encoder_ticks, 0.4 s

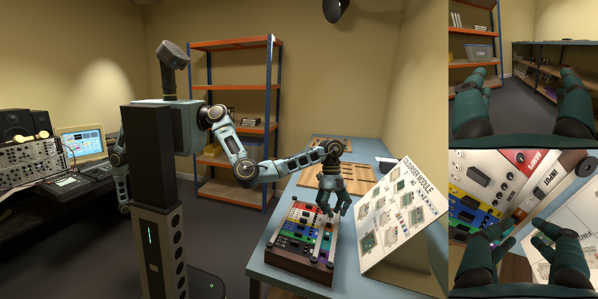R joints -39 33 80 93 31 -108 -9, 25 -703 958, -22 -15 -96, 57 -82 0, 26, tips 19 -21 131, 19 21 131, -19 21 131, -19 -21 131. L joints -9 34 -80 37 48 96 89, 205 260 733, 83 -54 10, -55 -84 4, 112, tips 19 66 131, 19 -66 131, -19 -66 131, -19 66 131. Torso joints 768. Base. Camera -776 -673 1401, 86 42 -28, 44 -90 -2
1607,2422,2960,3102,2396,817,1950,26,19,-21,131,19,21,131,-19,21,131,-19,-21,131,1949,2434,1143,2467,2592,3143,3058,112,19,66,131,19,-66,131,-19,-66,131,-19,66,131,768,0,0,2048

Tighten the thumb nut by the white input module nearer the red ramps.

1684,2490,2802,3094,2403,823,2034,26,19,-21,131,19,21,131,-19,21,131,-19,-21,131,1948,2437,1143,2473,2592,3142,3056,112,19,66,131,19,-66,131,-19,-66,131,-19,66,131,767,0,0,2048
